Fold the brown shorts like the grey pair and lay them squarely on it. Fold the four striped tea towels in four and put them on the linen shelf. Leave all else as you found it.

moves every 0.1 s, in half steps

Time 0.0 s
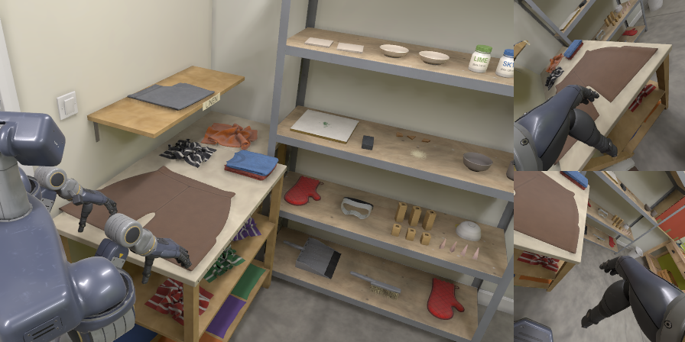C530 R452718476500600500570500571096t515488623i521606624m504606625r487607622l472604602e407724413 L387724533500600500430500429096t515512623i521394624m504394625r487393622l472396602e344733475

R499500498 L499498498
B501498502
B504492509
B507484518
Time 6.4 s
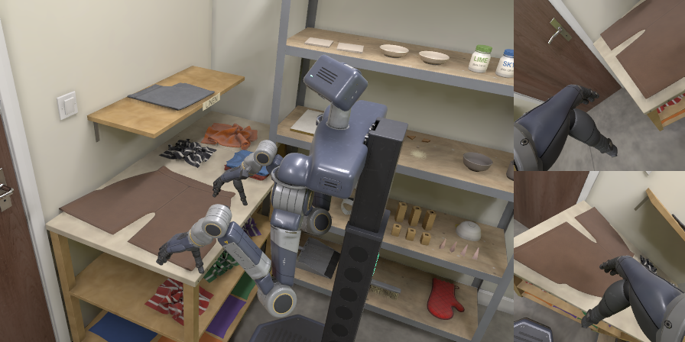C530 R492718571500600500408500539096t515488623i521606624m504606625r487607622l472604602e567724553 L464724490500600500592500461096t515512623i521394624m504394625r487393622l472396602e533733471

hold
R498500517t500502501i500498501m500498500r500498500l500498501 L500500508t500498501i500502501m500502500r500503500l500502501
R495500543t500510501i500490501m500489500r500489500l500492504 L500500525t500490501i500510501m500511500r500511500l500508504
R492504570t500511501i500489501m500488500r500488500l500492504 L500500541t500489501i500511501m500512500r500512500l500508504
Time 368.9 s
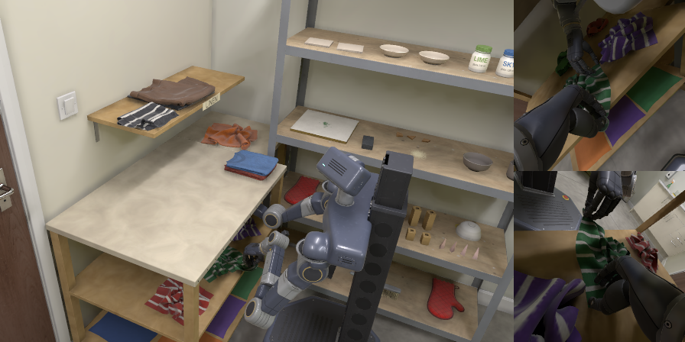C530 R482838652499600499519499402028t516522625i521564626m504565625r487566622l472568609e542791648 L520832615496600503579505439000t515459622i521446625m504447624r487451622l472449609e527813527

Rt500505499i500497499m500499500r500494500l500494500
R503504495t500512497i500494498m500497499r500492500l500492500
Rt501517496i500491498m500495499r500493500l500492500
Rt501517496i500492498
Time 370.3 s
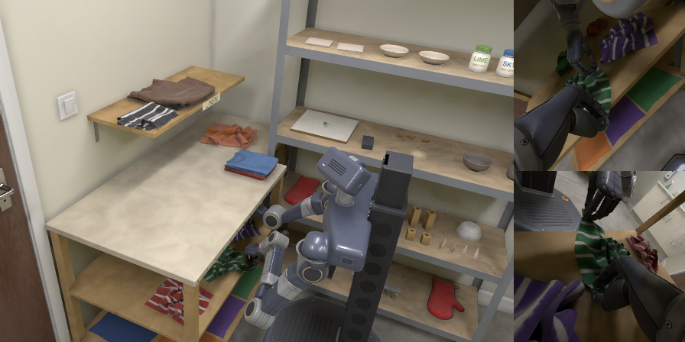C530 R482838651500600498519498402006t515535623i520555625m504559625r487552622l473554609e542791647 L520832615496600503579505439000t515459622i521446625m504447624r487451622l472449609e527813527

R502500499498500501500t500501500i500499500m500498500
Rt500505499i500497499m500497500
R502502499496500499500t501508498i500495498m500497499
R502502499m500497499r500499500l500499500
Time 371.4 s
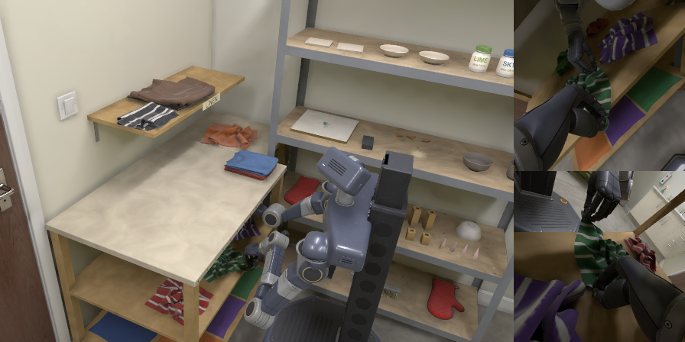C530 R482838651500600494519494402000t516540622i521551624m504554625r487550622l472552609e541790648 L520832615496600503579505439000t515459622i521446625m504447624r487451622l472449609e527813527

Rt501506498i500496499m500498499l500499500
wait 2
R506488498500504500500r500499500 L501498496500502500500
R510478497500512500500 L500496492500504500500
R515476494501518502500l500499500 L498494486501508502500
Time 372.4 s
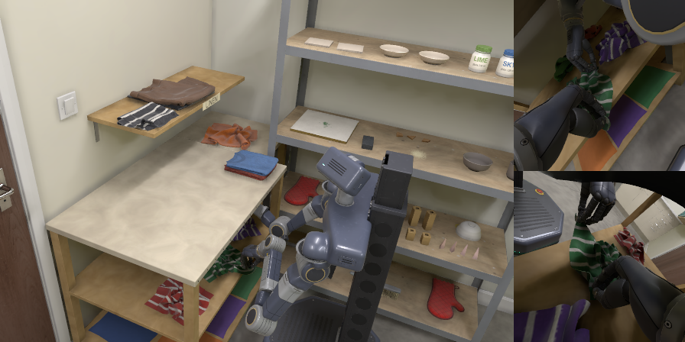C530 R489833649495600495494495400000t515541622i521551624m504553624r487549622l472550609e550803642 L518830609494600503570506429000t515459622i521446625m504447624r487451622l472449609e528813519

R525498491499526504500m500499500 L487494473499514504500
R527498491499524504500t501505499 L486494471499514502500
R527498491499524504500r500499500 L484494471499516502500e497486455
R527498491499526504500i500495498l500499500 L484494471499516504500e494482454
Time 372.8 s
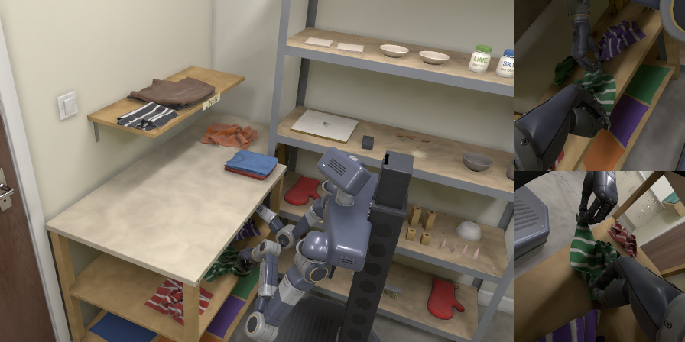C530 R494833647490599496475493404000t515541623i521551625m504553625r487548622l472550609e558810637 L514829603492600503561507421000t515459622i521446625m504447624r487451622l472449609e528811510

R527496491499526504500t501506498m500498499 L483494474499516504500
R527496491499524504500 L483494475501516504500
R527494491498524507500 L483494475502518508500
R527492491498524509500 L481494476501518510500
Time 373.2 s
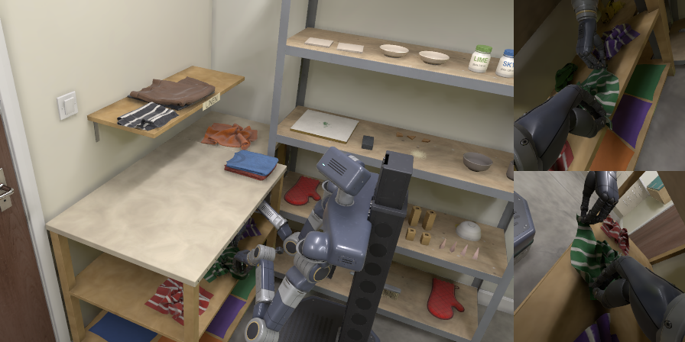C530 R500832645485599497457491410000t515541623i521550625m504553624r487548622l472549609e567816632 L510828597487599505550511414000t515459622i521446625m504447624r487451622l472449609e528807499

R527490491501524510500 L477494477501518510500
R528490489501524510500 L474494478503520510500
R528488489498524509500 L474494478503520510500
R529486490498524509500 L472494478501518510500
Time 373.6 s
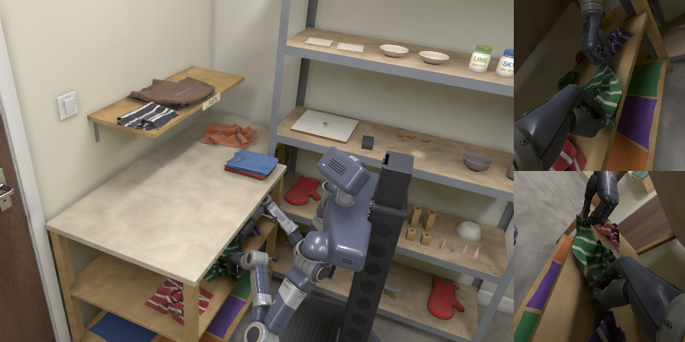C530 R505829643477597500442487420000t515541623i521550625m504553624r487548622l472549609e579821628 L504827593481598508536515408000t515459622i521446625m504447624r487451622l472449609e527801489

R527486491501524510500 L468494481501518510500
R529484490501524510500 L467496484503520510500
R528484489498522509500 L469496483503520510500
R523488492498518507500 L476496486503516510500
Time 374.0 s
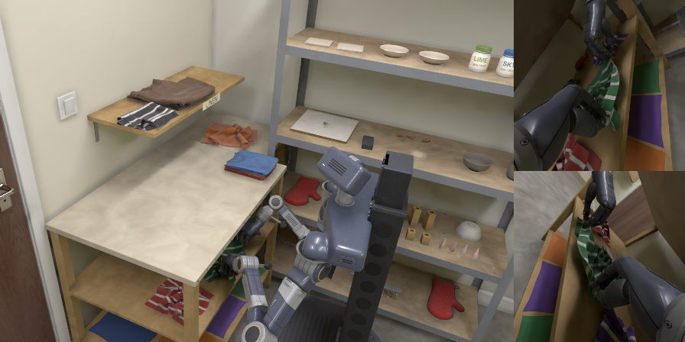C530 R511826641471596504430482431000t515541623i521550625m504553624r487548622l472549609e592824625 L497826589475596513521518404000t515459622i521446625m504447624r487451622l472449609e525792482

R515490494500514506500 L480496489502510506500
R507494496 Li499506498
R504498499 L498498499
L500498500501500502500
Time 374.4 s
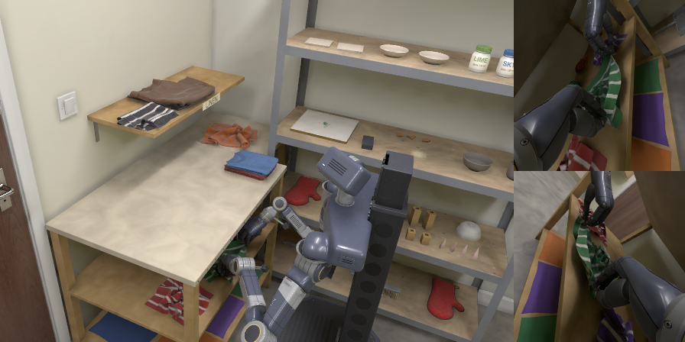C530 R512825640469595506427480435000t515541623i521550625m504553624r487548622l472549609e598824624 L494826588474595514517519403000t514459622i521446625m504447624r487451622l472449609e524789479

hold
hold
hold
B495502499
B484508496
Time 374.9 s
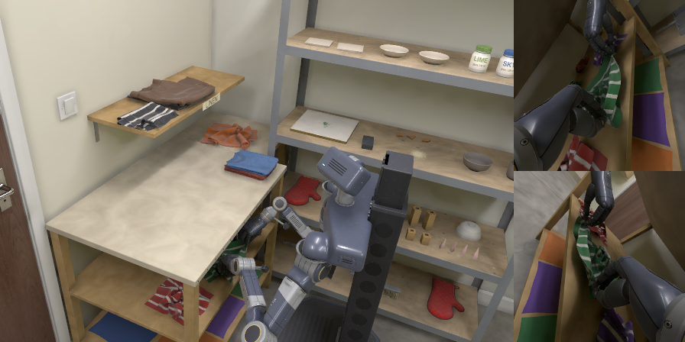C530 R512826640469595506427480435000t515541623i521550625m504553624r487548622l472549609e598824624 L495826588474595514517519403000t514459622i520446625m504447624r487451622l472449609e525789479

B471515492
B460521488
B453525486
B450526486
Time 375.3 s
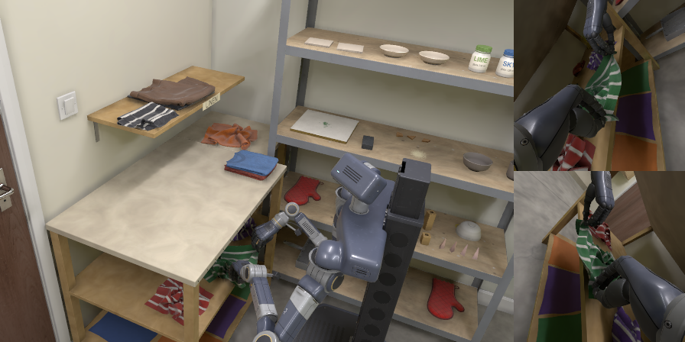C530 R528825630469595507425480437000t515541623i521550625m504553624r487548622l472549609e613824610 L508825578474595515514519403000t514459622i520446625m504447624r487451622l472449609e535789468

B453525487
B460521489
B470516491
L499502502 B482509495
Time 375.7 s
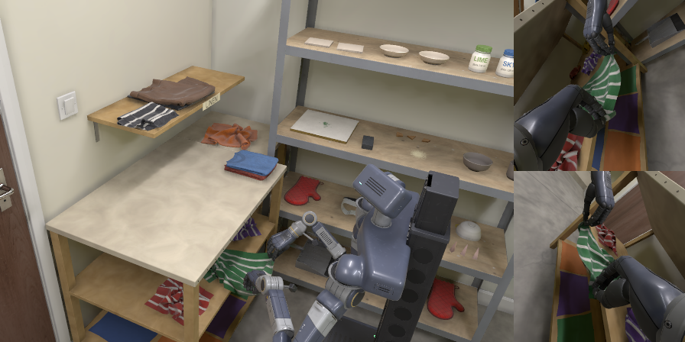C530 R544825617470595508423480440000t515541623i521550625m504553624r487548622l472549609e628824595 L523825566474595517510520403000t514459622i520446625m504447624r487451622l472449609e545789455

hold
hold
hold
hold
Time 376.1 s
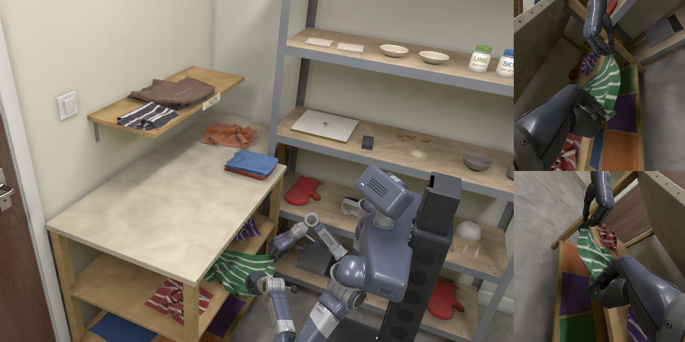C530 R545826617470595508422480440000t515541623i521550625m504553624r487548622l472549609e629824594 L523826566475595516510519402000t514459622i520446625m504447624r487451622l472449609e546789455

hold
R502498499
hold
hold
hold
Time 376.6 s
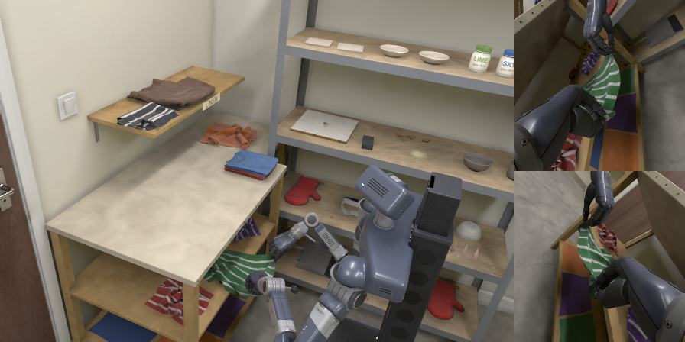C530 R545825616470595508422480440000t515541623i521550625m504553624r487548622l472549609e629824594 L524826565474595516510519402000t514459622i520446625m504447624r487451622l472449609e546789455

R502496499 L502496499
R502492499e500494500 L502492499e500494500
R500486500e500486500 L500486500e500486500
R500480500e500478500 L500480500e500480500
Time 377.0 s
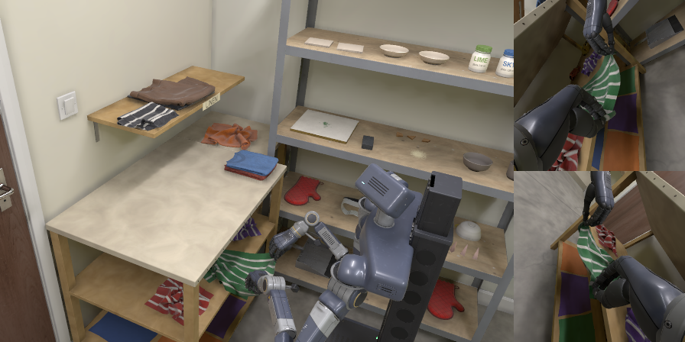C530 R545823616470595508422480440000t515541623i521550625m504553624r487548622l472549609e629823594 L524823565474595516510519402000t514459622i520446625m504447624r487451622l472449609e546787454

R502474499e500474500 L502474499e500474500
R502468499e500468500 L502468499e500468500
R502462499e500462500 L502462499e498462501
R502456501e496460501 L502456501e498458501
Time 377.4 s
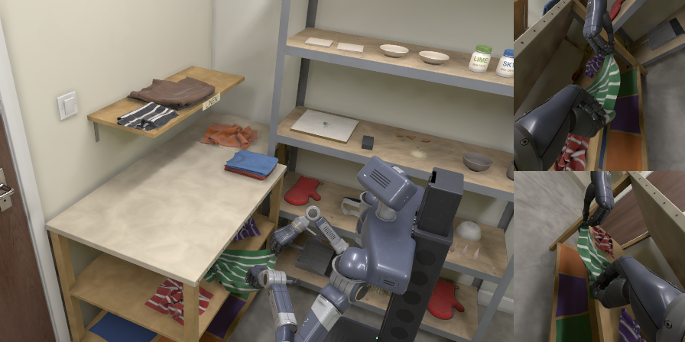C530 R545815616470595508422480440000t515541623i521550625m504553624r487548622l472549609e629816594 L524816565474595516510519402000t514459622i520446625m504447624r487451622l472449609e546780454

R502450501e492460502 L502450501e496458501
R500450500e492460502 L500450500e496458501
R500454500e496460501 L500454500e498458501
R502460499e500460500 L502460499e500460500
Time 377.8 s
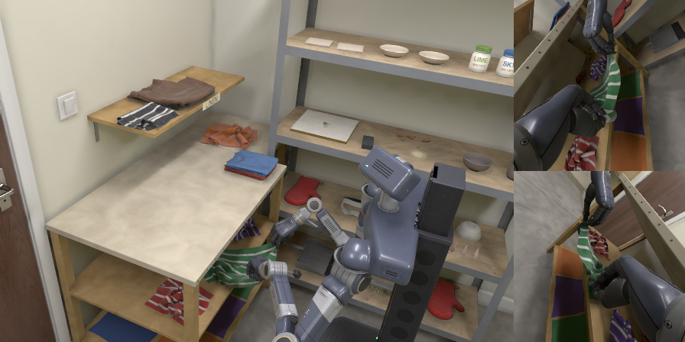C530 R545805616470595508422480440000t515541623i521550625m504553624r487548622l472549609e628807594 L524805565474595516510519402000t514459622i520446625m504447624r487451622l472449609e545771455

R502462499e499460498 L502462499e500462500
R500460500e500460500 L502460499e500462500
R500458500e500460500 L502458499e500460500
R502458499e500460500 L502458501e498458501
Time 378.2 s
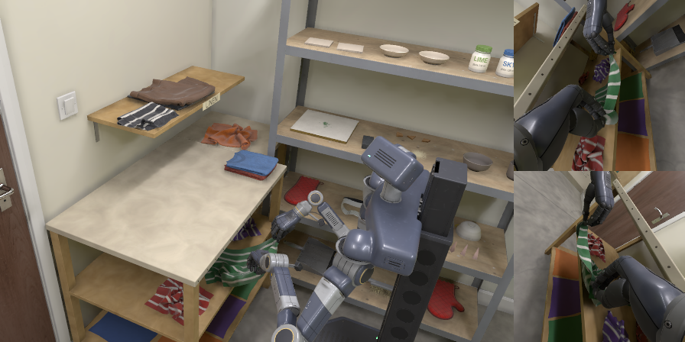C530 R545796616470595508422480440000t515541623i521550625m504553624r487548622l472549609e628798594 L524796565474595516510519402000t514459622i520446625m504447624r487451622l472449609e545762454

R502460499e500460500 L502460501e498460501
R502460501e498460501 L502460499e500460500
R502460499e500460500 L502460499e500460500
R502460499e500460500 L502460499e500460500
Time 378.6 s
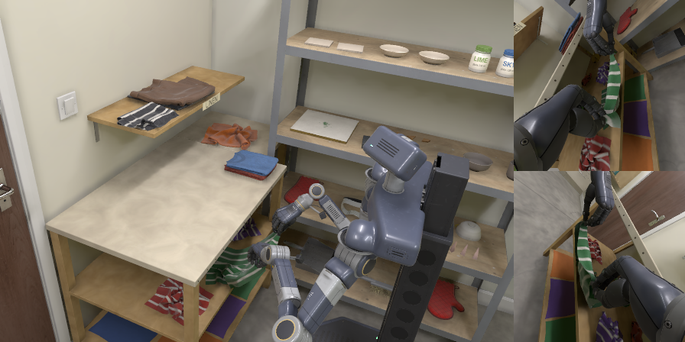C530 R545787616470595508422480440000t515542622i521550625m504553624r487548622l472549609e628789594 L524787565474595516510519402000t514459622i520446625m504447624r487451622l472449609e545753455

R502462499e500460500 L502462499e500462500
R500462500e500460500 L500462500e500462500
R500458500e498460501 L500458500e498460501
R502458501e498460501 L502456499e498460501
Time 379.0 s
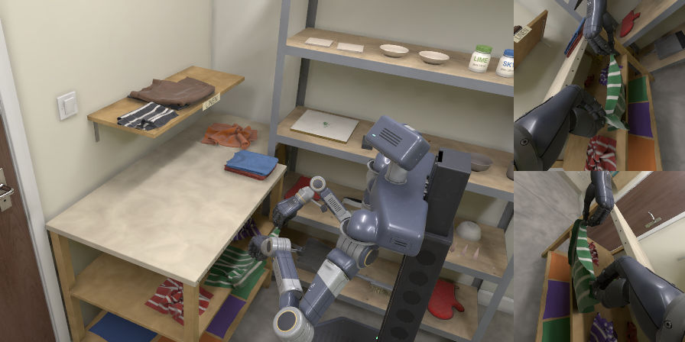C530 R545778616470595508422480440000t515542622i521550625m504553624r487548622l472549609e628780594 L524779565474595516510519402000t514459622i520446625m504447624r487451622l472449609e545744455

R502458499e500460500 L502458499e500460500
R502460499e500458500 L502460499e500460500
R502460499e502460499 L502462501e500460500
R502458499e498460501 L502458501e498460501
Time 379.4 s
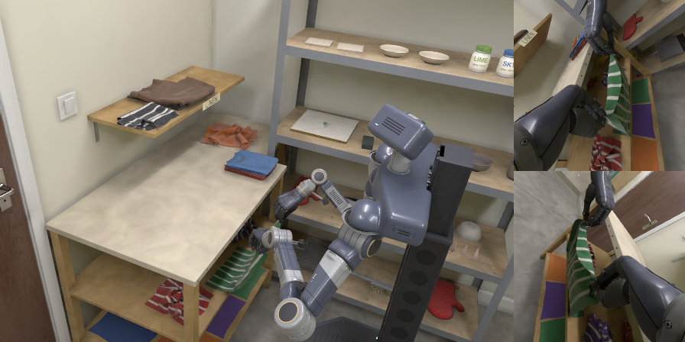C530 R545770616470595508422480440000t515542622i521550625m504553624r487548622l472549609e628771594 L524770565474595516510519402000t514459622i520446625m504447624r487451622l472449609e545735454

R502458501e498460501 L502458499e498460501
R502460499e500460500 L502460499e500460500
R502462499e500460500 L502462499e500460500
R502458499e498460501 L502458499e498460501
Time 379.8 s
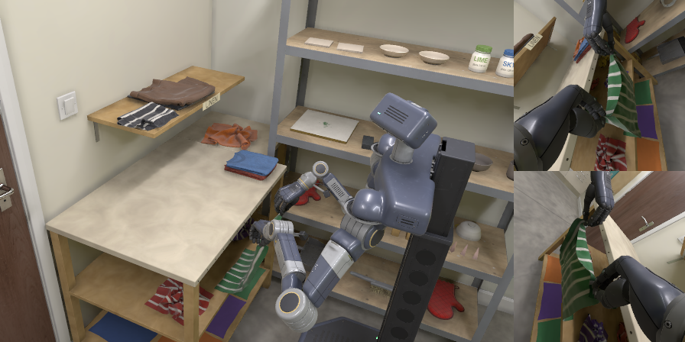C530 R545761616470595508422480440000t515542622i521550625m504553624r487548622l472549609e628762594 L524761565474595516510519402000t514459622i520446625m504447624r487451622l472449609e545726454

R502460499e498460501 L500458500e500460500
R500458500e498460501 L502458499e498460501
R502462499e500460500 L502462499e500462500
R502460501e500460500 L502460499e500462500
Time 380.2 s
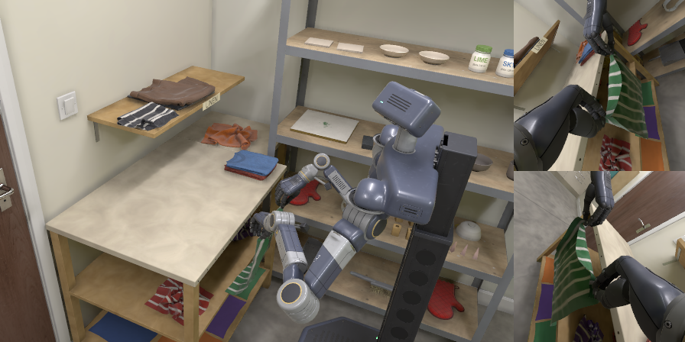C530 R545752616470595508422480440000t515542622i521550625m504553624r487548622l472549609e628753594 L524752565474595516510519402000t514459622i520446625m504447624r487451622l472449609e545718454

R502460499e498460501 L502460501e501460502
R502460499e498460501 L502460501e498460501
R502458499e498460501 L502458499e498460501
R502458501e498460501 L502456499e498458501
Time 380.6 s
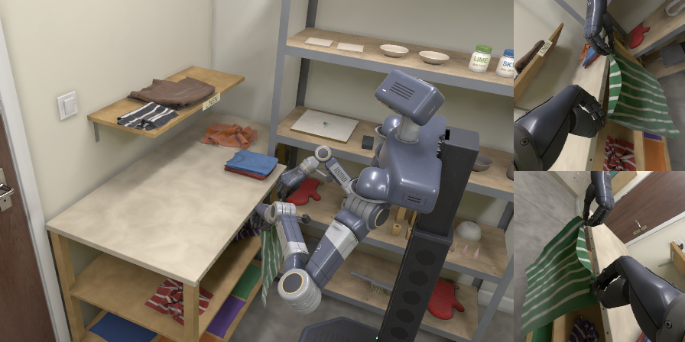C530 R545743616470595508422480440000t515542622i521550625m504553624r487548622l472549609e628745594 L524743565474595516510519402000t514459622i520446625m504447624r487451622l472449609e545709455

R502458499e498460501 L502458499e500460500
R502462499e500460500 L502462499e500462500
R502462499e500460500 L502462499e500462500
R502460499e500460500 L502462499e500460500
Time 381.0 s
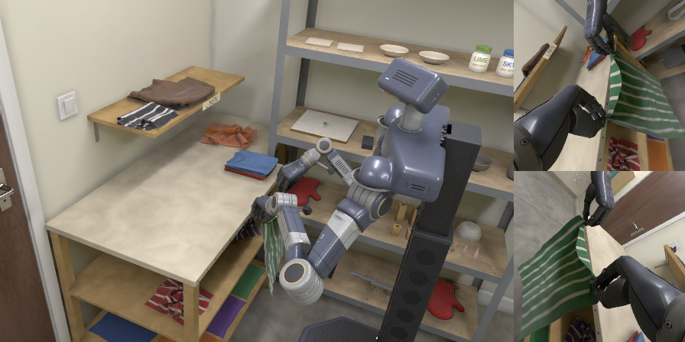C530 R545734616470595508422480440000t515542622i521550625m504553624r487548622l472549609e628736594 L524735565474595516510519402000t514459622i520446625m504447624r487451622l472449609e545700454

R502460501e500460500 L502460501e500460500
R502464501e502460499 L502464501e501462502
R502470499e506460498 L502470499e502464501
R502476499e506468498 L502476499e502472499
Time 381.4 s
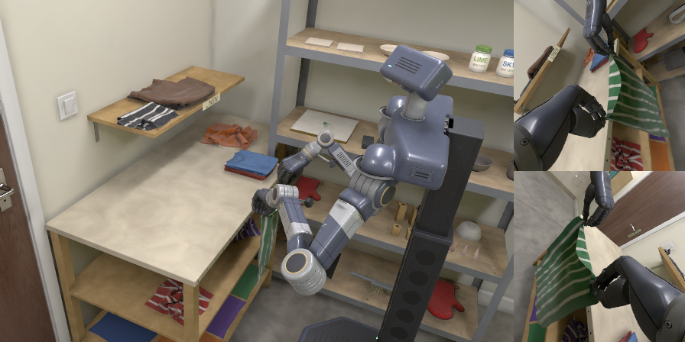C530 R545727616470595508422480440000t515542622i521550625m504553624r487548622l472549609e629727594 L524727565474595516510519402000t514459622i520446625m504447624r487451622l472449609e546692455

R502482499e502480499 L502480499e500482500
R502490499e498490501 L502488499e498490501
hold
hold
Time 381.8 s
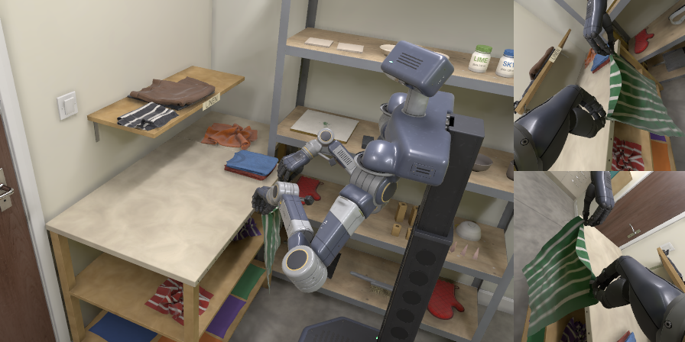C530 R545726616470595508422480440000t515542622i521550625m504553624r487548622l472549609e629724594 L524726565474595516510519402000t514459622i520446625m504447624r487451622l472449609e546689454

hold
R502496501
R502494501 L502494499
R502488499e498490501 L502488499e498490501
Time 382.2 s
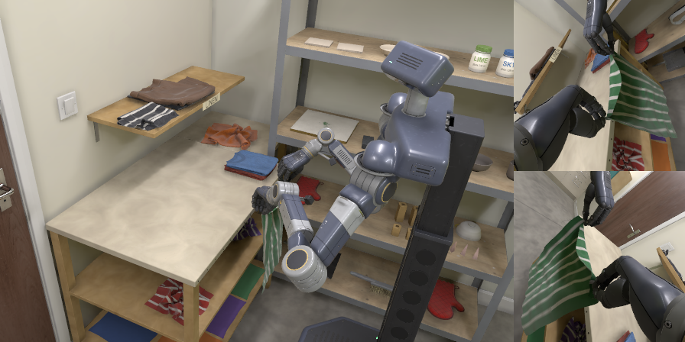C530 R545725616470595508422480440000t515542622i521550625m504553624r487548622l472549609e629724594 L524725565474595516510519402000t514459622i520446625m504447624r487451622l472449609e546689454

R502478499e500478500 L502478501e499480502
R502468499e500468500 L502468501e501470502
R504462499e500462500 L502460499e498462501
R504454499e494460502 L502452499e496456499
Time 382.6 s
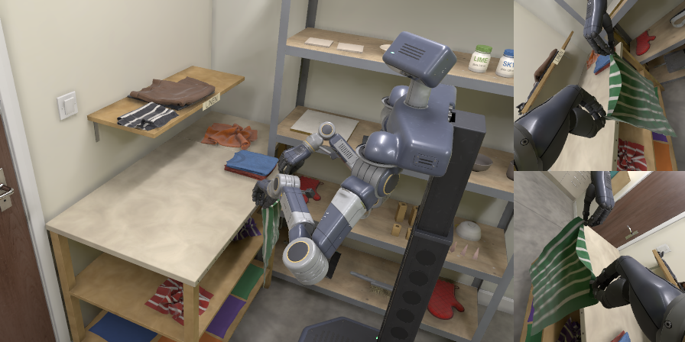C530 R545717616470595508422480440000t515542622i521550625m504553624r487548622l472549609e629718594 L524718565474595516510519402000t514459622i520446625m504447624r487451622l472449609e546683455

R502448501e488460503 L502448499e494454502
R501452502e492460502 L502454499e496458501
R502458499e498460501 L502460499e500460500
R502460499e498460499 L504460499e500460500
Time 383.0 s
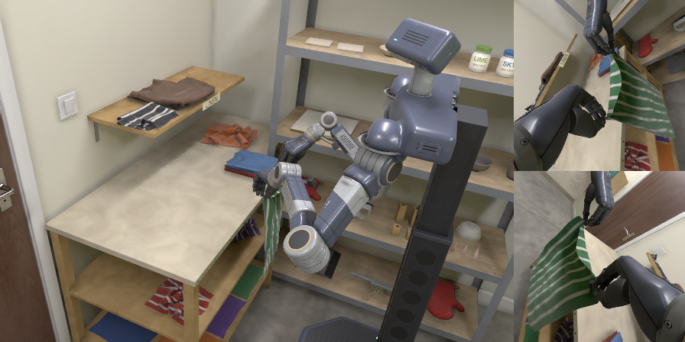C530 R545707616470595508422480440000t515542622i521550625m504553624r487548622l472549609e628709594 L523708565474595516510519402000t514459622i520446625m504447624r487451622l472449609e545673454

R502458499e496460501 L504458501e498460501
R502460499e498460501 L502460501e499460502
R502458499e498460501 L502458499e498460501
R502460499e500460500 L502460499e500460500
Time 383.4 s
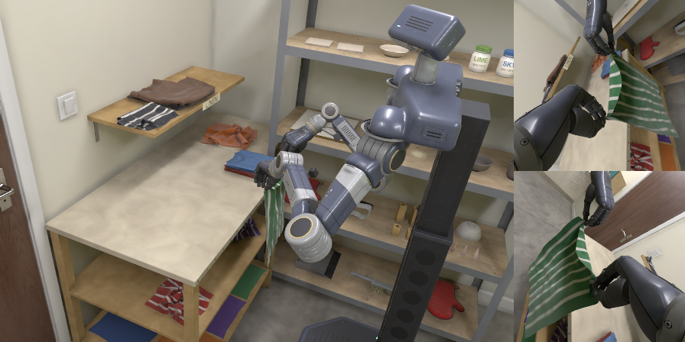C530 R545698616470595508422480440000t515542622i521550625m504553624r487548622l472549609e628700594 L524698565474595516510519402000t514459622i520446625m504447624r487451622l472449609e545664455

R502458501e498460501 L502458499e500460500
R502460499e500460500 L502460499e500460500
R502460499e500460500 L502460499e500460500
R504458499e498460501 L502458499e498460501
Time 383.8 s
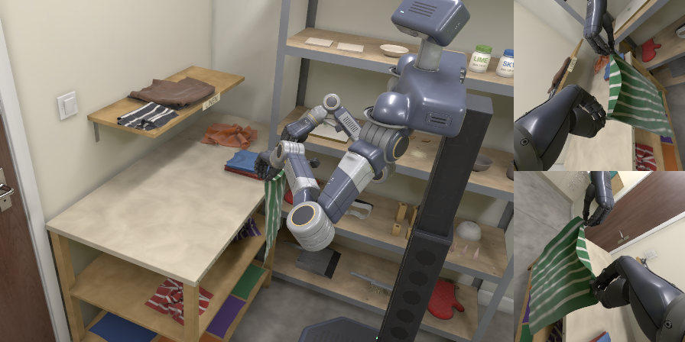C530 R545689616470595508422480440000t515542622i521550625m504553624r487548622l472549609e628691594 L523690565474595516510519402000t514459622i520446625m504447624r487451622l472449609e545655454

R504460501e500460500 L504460501e499462502
R502460501e498460501 L504460501e499460502
R502462499e500460500 L502460499e500460500
R502460499e500460500 L502460499e500460500
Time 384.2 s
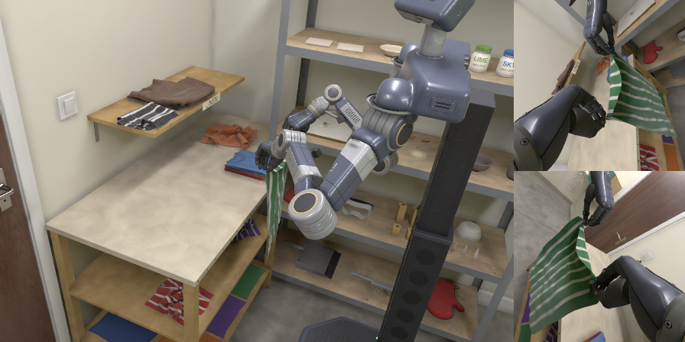C530 R545681616470595508422480440000t515542622i521550625m504553624r487548622l472549609e628682594 L524681565474595516510519402000t514459622i520446625m504447624r487451622l472449609e545646454

R502458499e498460501 L502458499e498458501
R502458499e496460501 L502458499e498458501
R502462499e500460500 L502462501e501462502
R502468499e506460498 L504470501e502464501
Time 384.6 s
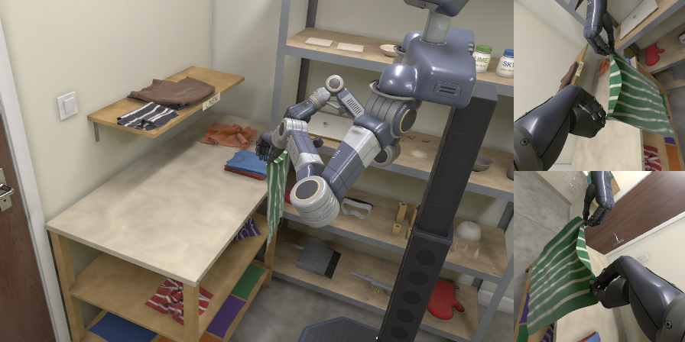C530 R545672616470595508422480440000t515542622i521550625m504553624r487548622l472549609e628673594 L524672565474595516510519402000t514459622i520446625m504447624r487451622l472449609e545638455

R504478499e508468498 L504478499e502472501
R504490501e504484499 L502488499e502486499
hold
hold
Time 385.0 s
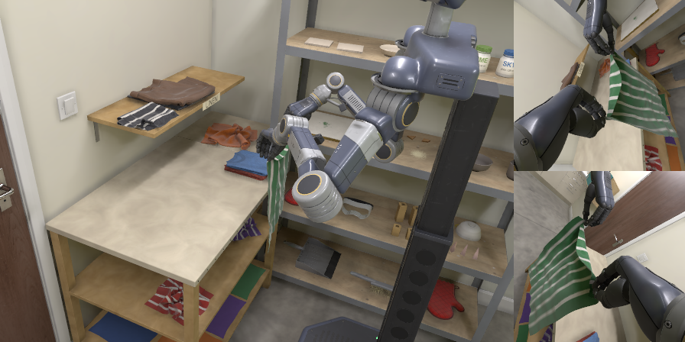C530 R545670616470595508422480440000t515542622i521550625m504553624r487548622l472549609e629669594 L524671565474595516510519402000t514459622i520446625m504447624r487451622l472449609e546634454

hold
hold
hold
hold
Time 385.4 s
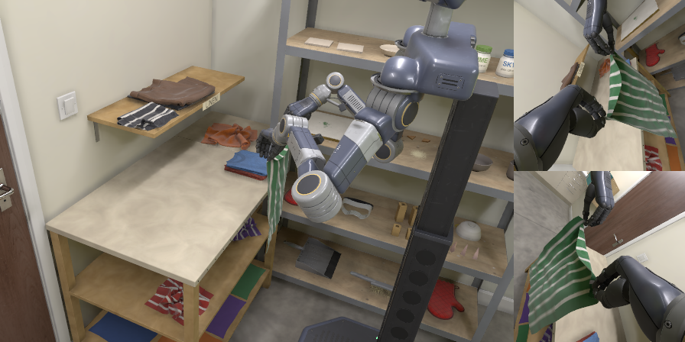C530 R545670616470595508422480440000t515542622i521550625m504553624r487548622l472549609e629669594 L524671565474595516510519402000t514459622i520446625m504447624r487451622l472449609e546634454

hold
hold
hold
R502498499
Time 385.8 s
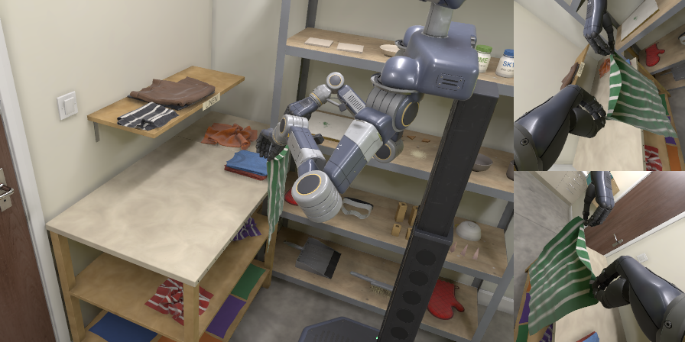C530 R545670616470595508422480440000t515542622i521550625m504553624r487548622l472549609e629669594 L524671565474595516510519402000t514459622i520446625m504447624r487451622l472449609e546634454

hold
hold
R503498487499500498500 L502496485499500498500
R501498471499498496500 L501490471497502497500
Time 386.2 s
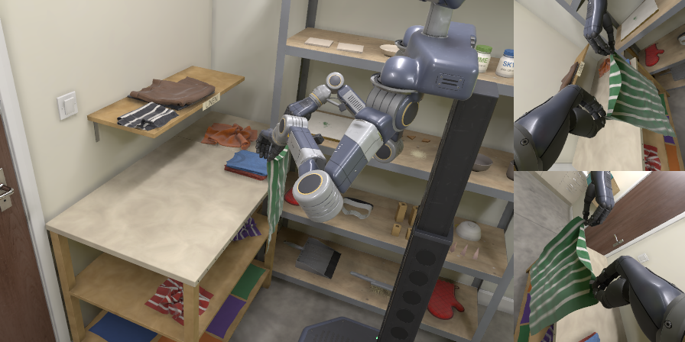C530 R545670614471595507422481440000t515542622i521550625m504553624r487548622l472549609e629669594 L523670563475596516510519402000t514459622i520446625m504447624r487451622l472449609e546633453

R498500453499498496500 L499486455497502497500
R497500441498498494500 L499484440497502495500
R496498437498498492500 L499482434496502493500
R496498437498498492500 L498482436496502493500
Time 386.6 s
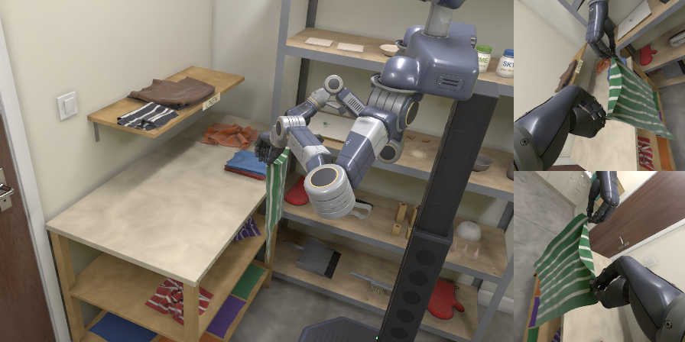C530 R544670601476597506422484439000t515542622i521550625m504553624r487548622l472549609e631669594 L523667550480597514509516402000t514459622i520446625m504447624r487451622l472449609e550623443

R496498437498498494500 L496482437494502493500
R496500439498496494500 L496482439494504493500
R497500441498496492500 L498482438496504493500
R497498441496498493500 L499484440497502495500
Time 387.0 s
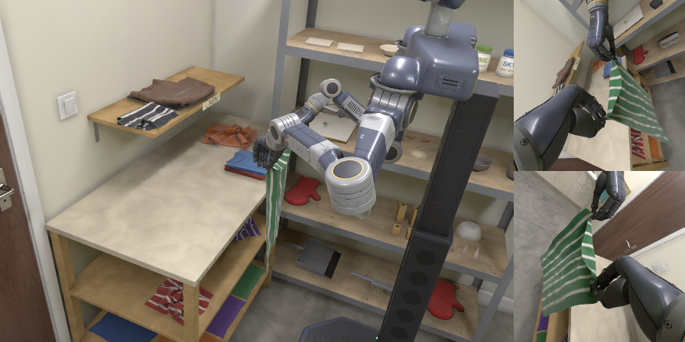C530 R542671588481598504423488437000t515542622i521550625m504553624r487548622l472549609e631669594 L522663536485598511508512401000t514459622i520446625m504447624r487451622l472449609e558613434

R499498451497498495500 L499486451497502495500
R501500465 L501490465e520482489
R500500484499500498500 L500494485498500499500e507490494
L501498498e498496501
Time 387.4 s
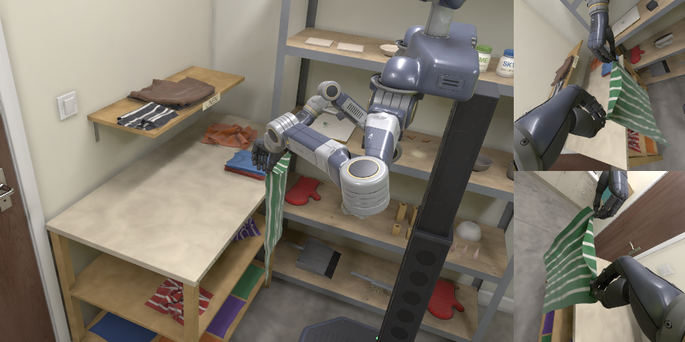C530 R542671581484599503423489437000t515542622i521550625m504553624r487548622l472549609e629669595 L521662529487599509507510401000t514459622i520446625m504447624r487451622l472449609e564610431

L503498503
hold
hold
R504498501
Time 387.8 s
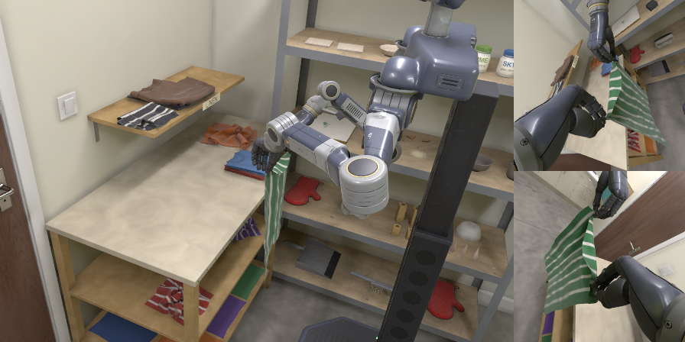C530 R542671581484599503423489437000t515542622i521550625m504553624r487548622l472549609e629669595 L521662530487599509507510401000t514459622i520446625m504447624r487451622l472449609e564610431

L504498501
R505498503
L505498503
hold
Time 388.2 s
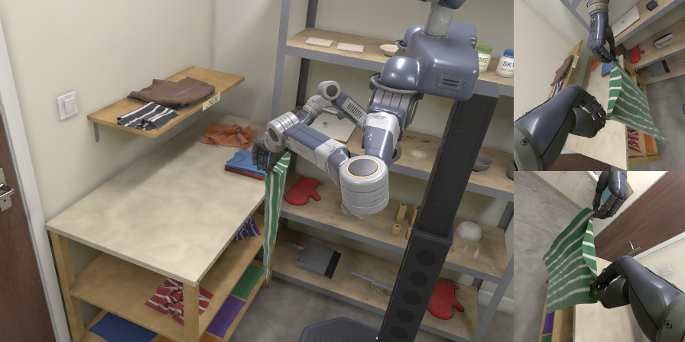C530 R542671581483599503423489437000t515542622i521550625m504553624r487548622l472549609e629669595 L521661530487599509507510401000t514459622i520446625m504447624r487451622l472449609e564610431

hold
hold
hold
hold
hold
